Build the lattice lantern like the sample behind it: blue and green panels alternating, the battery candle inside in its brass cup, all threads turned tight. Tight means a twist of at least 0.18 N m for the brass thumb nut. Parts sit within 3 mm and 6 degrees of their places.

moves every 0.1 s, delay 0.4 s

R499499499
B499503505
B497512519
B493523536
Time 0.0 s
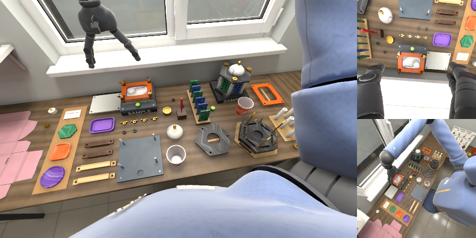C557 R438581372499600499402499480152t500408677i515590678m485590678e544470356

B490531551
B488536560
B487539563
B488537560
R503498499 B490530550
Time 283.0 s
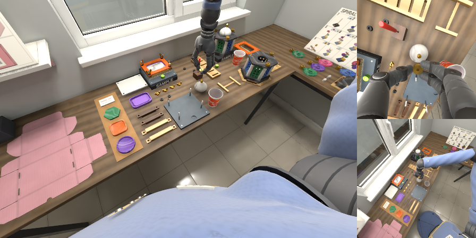C557 R538622414498600499578501438014t500481676i515518678m485518677e623498354

R558494525501482499500e519515493
R559495525501482499500
R558494526501482499500
R558493526501483499500
R558494525501485499500e498501502
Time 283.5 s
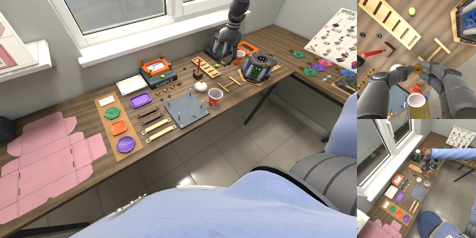C557 R570619429498600499596502472014t500481676i515518678m485518677e636500346

R556496524501486499500e495501505
R550497522501488499500
R540498518501491499500
R527500512501494499500
R517501507501496499500
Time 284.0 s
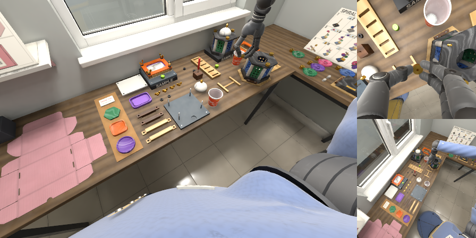C557 R600618441498600499600502500014t500481676i515518678m485518677e641503343

R507503503
R501504500
R499502499t500507498i500492497
hold
hold
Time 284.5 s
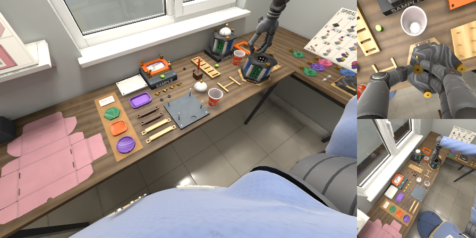C557 R623619452498600499598502519014t500481676i515518678m485518677e640504345

hold
hold
hold
hold
hold
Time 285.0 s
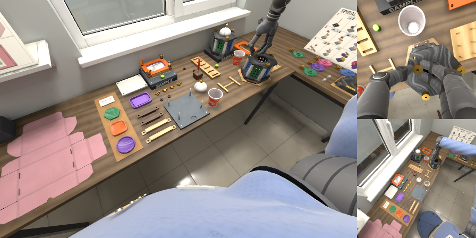C557 R624621452498600500598502519014t500481676i515517678m485517677e640505345

hold
R498497498
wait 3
R497497501
R495496504
R495496505500499499500
R496497505
R496498504500498499500
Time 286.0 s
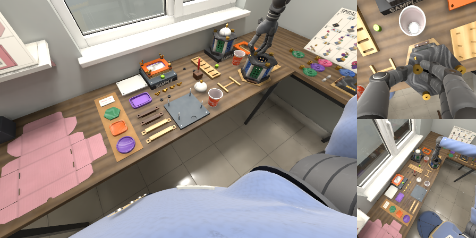C557 R623620452498600500598502519014t500481676i515517678m485517677e640505345

R496498504
R496498504501499499500
R496498503501499499500
hold
R499497500
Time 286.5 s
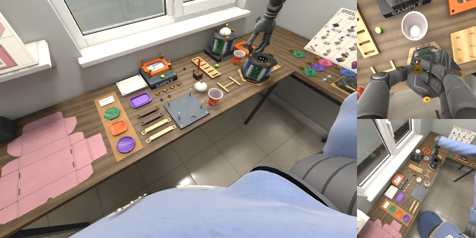C557 R621620455499600499598501521014t500481676i515517678m485517677e636505348

hold
hold
hold
R498498498
R498499498500499500500
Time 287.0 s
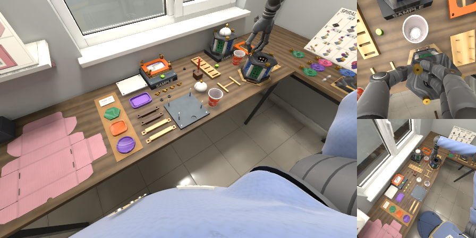C557 R620620457500600500597500522014t500481676i515517678m485517677e634505350

R499501498
R500502499
R500503499
R499503499
R499503498
R499497498
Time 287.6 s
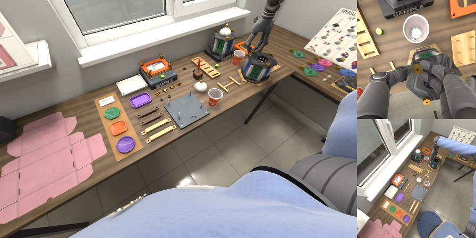C557 R620621457500600500597500523014t500481676i515517678m485517677e634505350

hold
hold
hold
hold
hold
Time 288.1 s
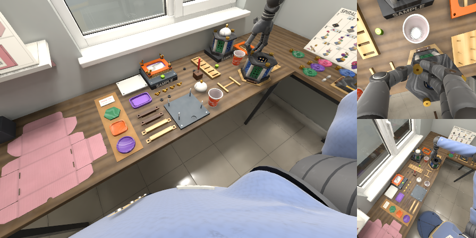C557 R620621457500600500597500523013t500481676i515517677m485517677e634505350

R499493498
R500490498
R500491495
R501495492
R502498491
R502499491
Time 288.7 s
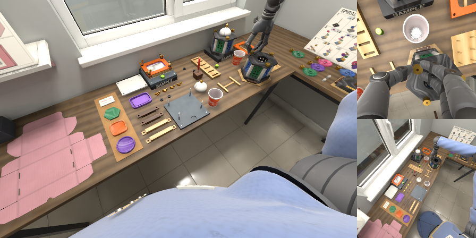C557 R620620457500600500597500523013t500481676i515517677m485517677e634505350

R501499494
hold
hold
hold
hold
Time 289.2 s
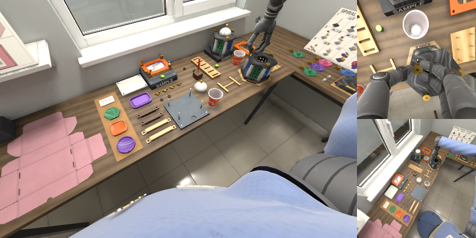C557 R621619453500600500597500523013t500481676i515517677m485517677e637504347

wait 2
R499497499
R499497501
R498498503
R498499503501500501500
R498498503
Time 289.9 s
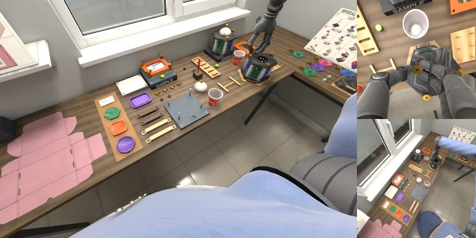C557 R621619453500600500597500523013t500481676i515517677m485517677e637504347

R499498503
R498498503
R498498503
R498499502
R499501500
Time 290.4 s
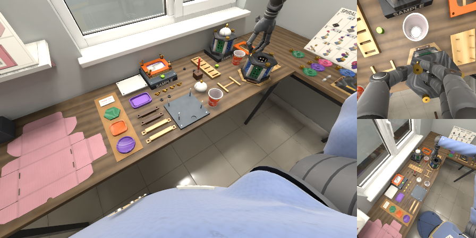C557 R621619456499600501597501523013t500481676i515517677m485517677e637504348

R500502499
R500502498
R499503498
R499503499
R499503499
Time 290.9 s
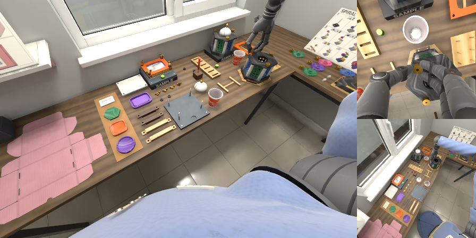C557 R621620457499600501597501523013t500481676i515517677m485517677e635505349

R499503499
R499502498
hold
R499498499
hold
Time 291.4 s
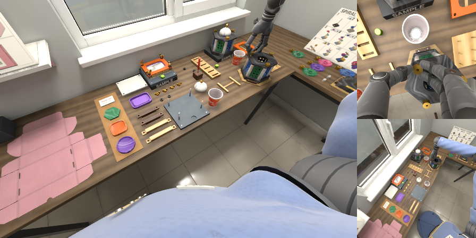C557 R621623457499600501597501523013t500481676i515517677m485517677e635506350

hold
R499498499500521500500
R499498500500542500500
R500499500500550500500
R499499500500551500500t500508497i500494499
R500498499500551500500e499514506
R500499499500550500500
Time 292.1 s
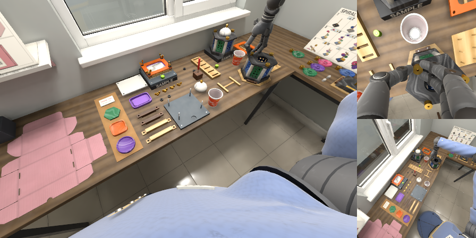C557 R621624457499600501599501511013t500481676i515517677m485518677e636508350

R500499499500550500500
R500499498500550500500
R500499498500550500500
R500499498500550500500e498511504
R500499498500549501500
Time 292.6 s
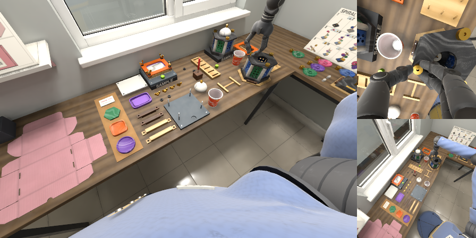C557 R621624458500600501566501425013t500482676i515517678m485518677e638515350

R499499497500548501500
R499499497500548500500
R499499497500548500500
R499499497500549500500e499510503
R498499497500548500500
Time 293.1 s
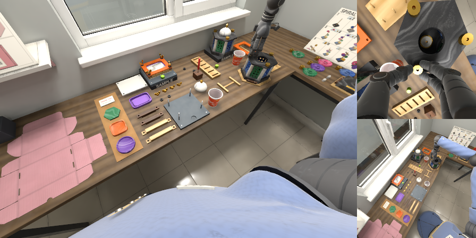C557 R622623458499600500478500402013t500481676i515516678m485517677e640520351

R498499497500548500500e498508503
R498499497500547500500e498506502
R498499497500546500500e497505503
R498499497500546500500e497502502
R498499497500546501500
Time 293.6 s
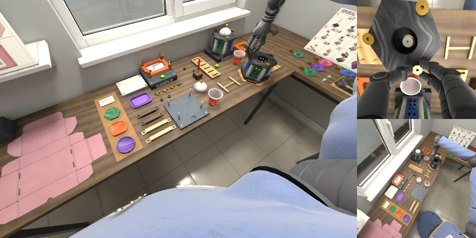C557 R622624457500600501410500457013t500481676i515516678m485517677e642525350

R497499497500546501500e497504503
R497499497500546500500e496501503
R497499497500547500500e496502504
R497499498500547500500e497503502
R497499498500546500500e496503503
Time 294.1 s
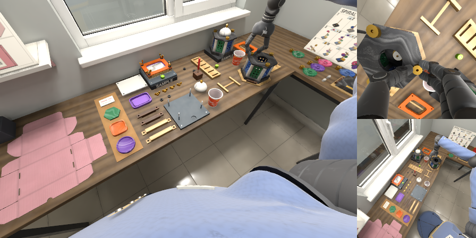C557 R622623457500600501406500535013t500481676i515516678m485517677e642526350

R497499498500546500500e496505504
R497499499500546500500e496503503
R497499499500546500500e495502504
R497499499500546500500e495503504
R497499499500546500500e496503503
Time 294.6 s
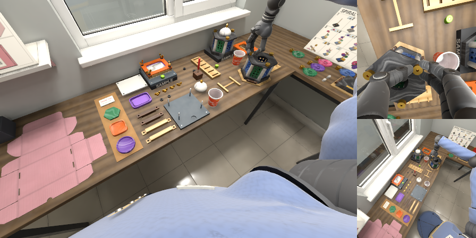C557 R622623456500600500468499595012t500481676i515516678m485518677e642525350

R497499499500535500500
R498499499500515500500
hold
hold
R498499498500497500500t500505498i500496499m500496499e496498502
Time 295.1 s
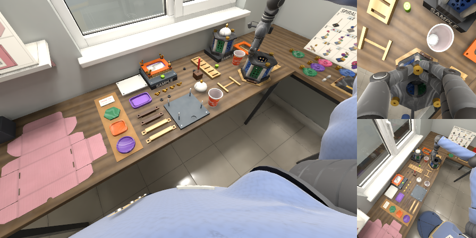C557 R621624457500600500552500585012t500482676i515516678m485518677e642525350

R499499498500492500500t500501500i500499500m500499500e495494502
R499499498500477500500t500499500i500501500m500501500e493490503
R499499498500462500500t500498500i500502500m500502500
R500498499500455500500t500496500i500503500m500504500
R500499499500453500500t500496500i500504500m500504500e493494504
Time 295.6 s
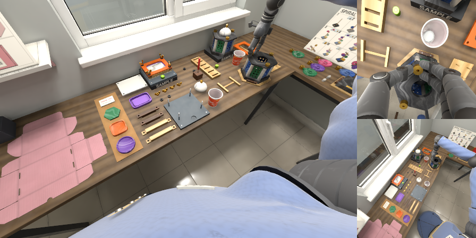C557 R621624457500600500569500572013t500482676i515517678m485518677e642525350

R499498499500452500500t500496500m500504500
R500496499500451500500m500501500
R500497499500452500500i500502500e492493503
R501498499500455499500m500500501
R500498499500457499500t500499500m500501500
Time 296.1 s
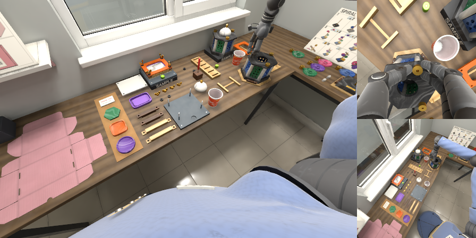C557 R621624457499600500510500600020t500478676i515520678m485522678e641520350

R499498499500458500500
R499498499500455500500i500501500
R500498499500451500500
R500498499500450500500
R500497500501450500500e491491504
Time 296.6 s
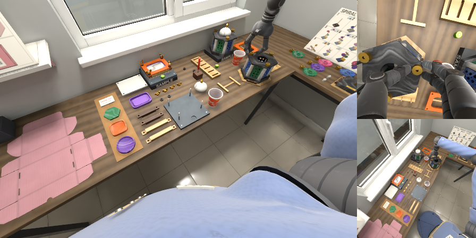C557 R622624457500600500429500571025t500475676i515523678m485524678e638514350

R499497500501450500500
R499497499500449499500
R499498499500450499500
R499498499500452500500
R498498499500452500500
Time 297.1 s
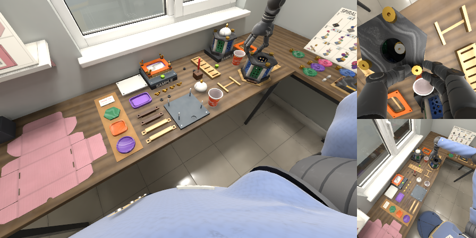C557 R622624457499600500401499488027t500475676i515524678m485524678e636509350

R498497500501452500500
R498498499501452500500
R500499498500452499500
R499498498500451499500
R498498498500452500500
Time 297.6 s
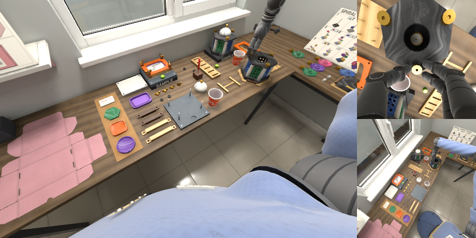C557 R621624457499600500452500413027t500475676i515524678m485524678e632503350

R498498498500452500500
R499498498500452500500
R499498498500452500500
R499498498500452499500
R499498498500452499500
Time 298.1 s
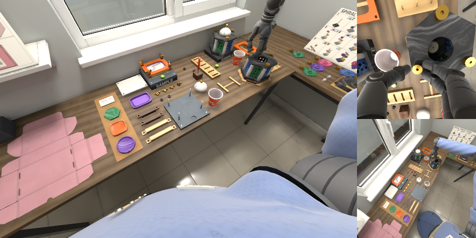C557 R621624457499600500540501408027t500475676i515524678m485524678e632503350

R498498498500453500500
R499498498500468500500
R500498498500487500500
hold
hold
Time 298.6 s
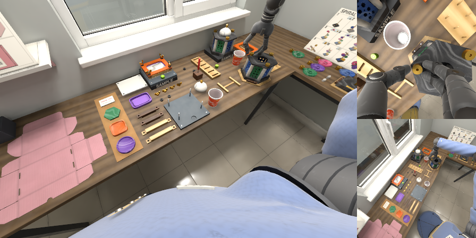C557 R621624457500600500597500476027t500475676i515524678m485524678e632503350

R498498499500501500500t500501501i500497500m500498501e500511504
R498498498500502500500t500504501i500494500m500496501e501512504
R499498498500502500500m500496500e499509504
R499497499500502500500t500506500i500494500m500494500
R498498499500504500500t500506500i500499500m500494500
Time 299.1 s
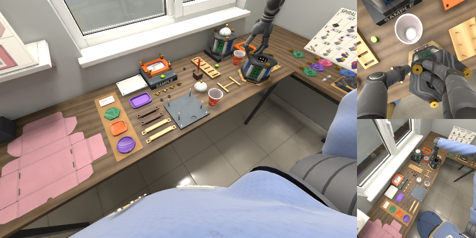C557 R621624457500600500600500505027t500475676i515524678m485524678e632503350

R498498499500510500500t500501500i500500499
R499498499500526500500t500502499i500496498m500499499
R500498500501543500500t500505498i500492498m500496498
R500499500501550500500t500509496i500490497m500494497
R500498499500551500500t500511496i500490497m500492497
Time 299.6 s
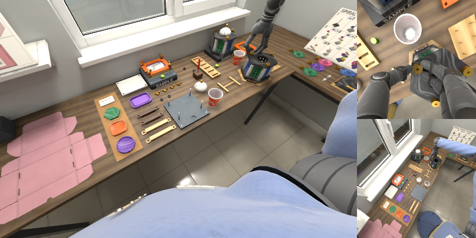C557 R621624457499600500600501500017t500480677i515520679m485518679e633505350

R499498499500551500500
R500498499500550500500e499514506
R500498499500550500500
R500498498500549500500
R500499498500549500500
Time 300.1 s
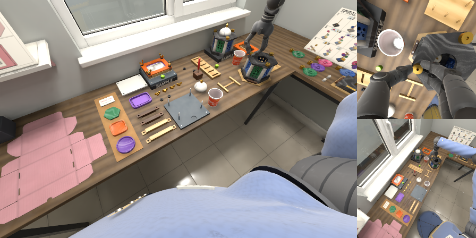C557 R621624457500600501573501432015t500480677i515519678m485517678e637511350

R500499498500550500500e499513504
R500498497500550500500
R500499497500549500500
R500499497500549500500
R499499496500549500500e499511503
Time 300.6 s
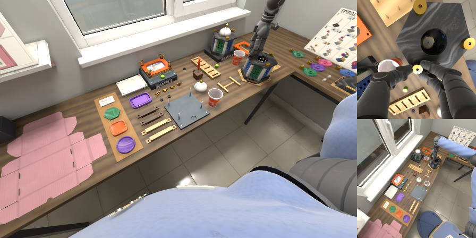C557 R621624458500600500488500401014t500480677i515518678m485516677e639518350

R499499496500550501500e499509503
R499499496500549500500
R498499496500548500500
R498499496500547500500e498509503
R498499496500547501500e497506504
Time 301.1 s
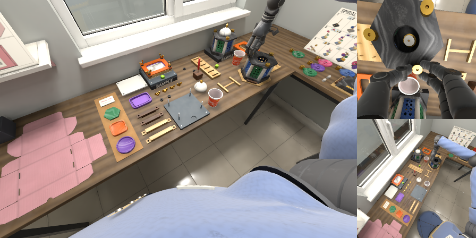C557 R622624457500600501413500452014t500480677i515518678m485516677e641523350

R497499496500547501500e497503503
R497499496500547500500e497503503
R497499496500547500500e496503504
R496499496500548500500e496503504
R496499497500547501500e496503504
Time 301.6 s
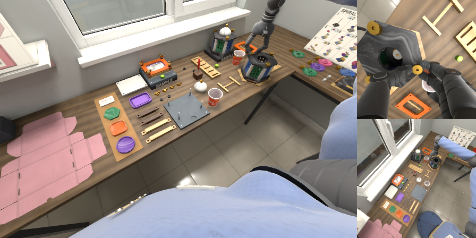C557 R622624457500600501408499539014t500480677i515518678m485516677e642525350

R496499497500547501500e496503504
R496499498500547500500e496504503
R496499498500547500500e495504505
R496499499500547500500e495504504
R496499499500547500500e495504504
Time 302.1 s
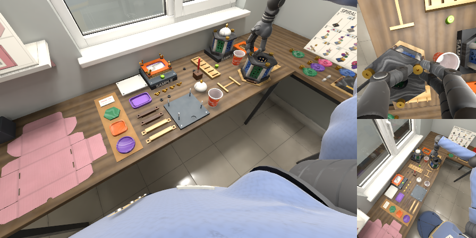C557 R622624456500600501474499597014t500481677i515518678m485517678e642525350

R497499499500546500500e495503504
R497499499500532501500
R497499499500514500500
hold
hold
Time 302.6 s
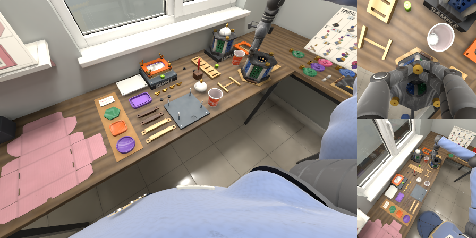C557 R621624456500600500559500581014t500481677i515519678m485517678e642525350

R499498499500500500500
hold
hold
hold
hold
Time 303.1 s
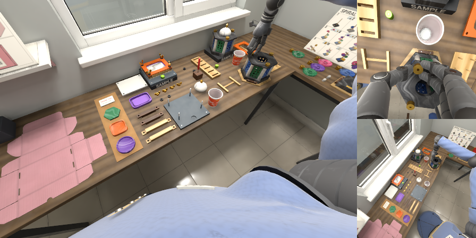C557 R621624456500600500580500559014t500481677i515519679m485517678e642526350

R499499499500497500500t500505498i500495499m500497499
R498499499501491501500t500501500i500499500m500499500e496496503
R499499499501476501500t500498500i500502500m500502500e495489502
R499498499500461500500t500497500i500503500m500503500
R499499499500454499500t500496500i500504500m500504500
R500499499500452500500t500495500i500504500m500505500e494493502
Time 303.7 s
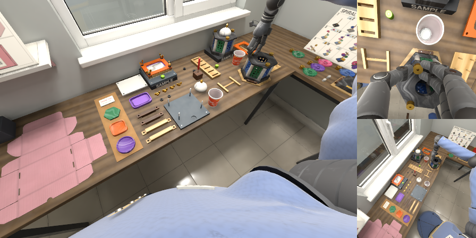C557 R621624456500600500579500561014t500481677i515519679m485517678e642526350

R501498498500451500500i500502499m500505500
R501498498500450499500t500496500m500504500
R500498498500451500500t500499500m500501500
R500498499500454500500e493494503
R500498499500457500500
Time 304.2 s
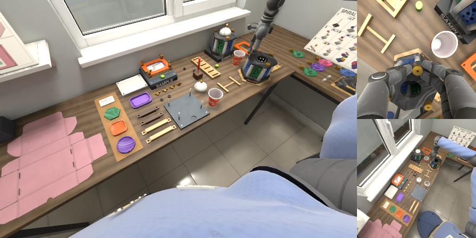C557 R621624457499600500523500597022t500477677i515524679m485521678e641520350

R500498499500458499500
R499497500501455500500
R500497500501452500500
R500498499500451499500
R499498499500451499500
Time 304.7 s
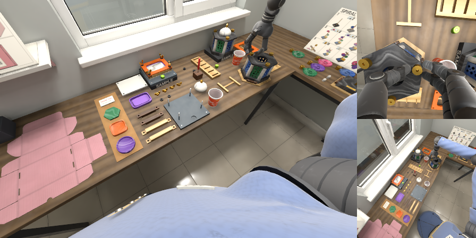C557 R621624457499600500445499583027t500474677i515524678m485524678e639515350

R499497499500450500500e489491505
R499498499500449500500
R499497500500449499500
R499498499500451499500
R499498499500452500500
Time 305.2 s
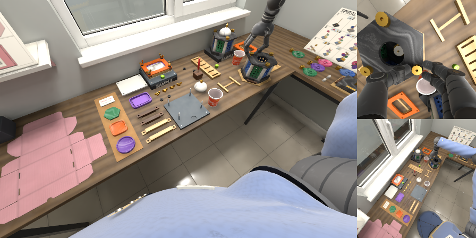C557 R622624457500600500400500500027t500474677i515524678m485524678e637510350

R499498499500452500500
R499497499500452500500
R499498499500453500500
R499499499501452500500
R498499498501452500500
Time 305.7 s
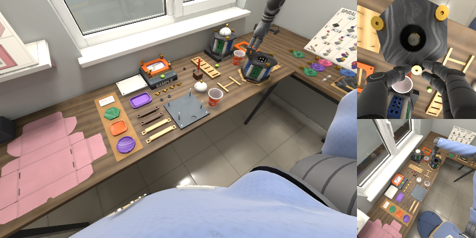C557 R621624457500600500434500425027t500474677i515524678m485524678e632504350

R498498498500453499500
R498498498500453499500
R498498498500452500500
R499498498500452500500
R499498498500453500500
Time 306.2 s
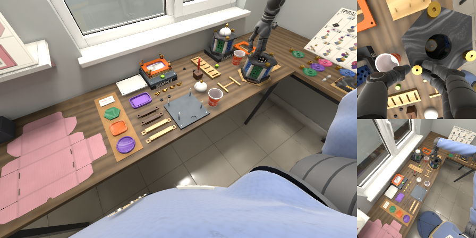C557 R621624457499600501519501402027t500474677i515524678m485524678e632503350

R499498498500452500500
R499498498500455499500
R499498498500471499500
R499498498500489500500
hold
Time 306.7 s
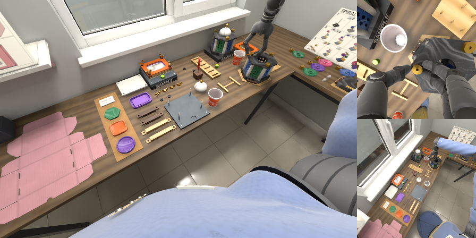C557 R621624457499600501593501462027t500474677i515524678m485524678e632503350

hold
R499497499500501500500t500504500i500497500m500497500e499510505
R498497499t500505500i500495500m500495500e500512505
R498498499500502500500t500505500
R498498498500503500500t500505500i500495500m500495500
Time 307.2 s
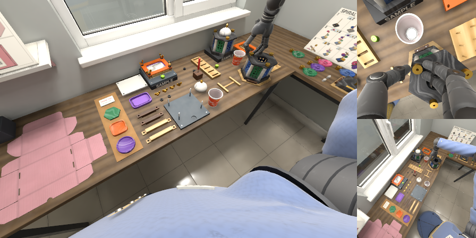C557 R621624457500600501600500506027t500474677i515524678m485524678e633503350

R498498499500504500500t500501500i500499500m500495500
R499498499500509500500i500501500m500495500
R499498499500526500500t500503499i500497499m500499499
R499498499500543500500t500507497i500495498m500497498
R500499500500550500500t500509497i500493498m500495498
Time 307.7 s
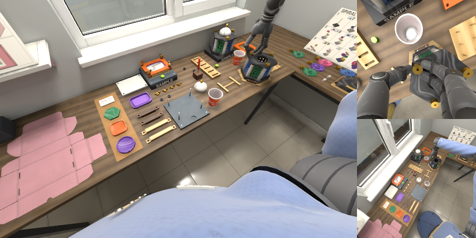C557 R620624457499600500600501503018t500479677i515520678m485520678e634505350

R500499499500552500500t500509497i500493498m500494498
R500498499500551500500i500493498m500494498
R500498499500550500500e500514504
R500499498500550500500t500509497
R500499498500550500500
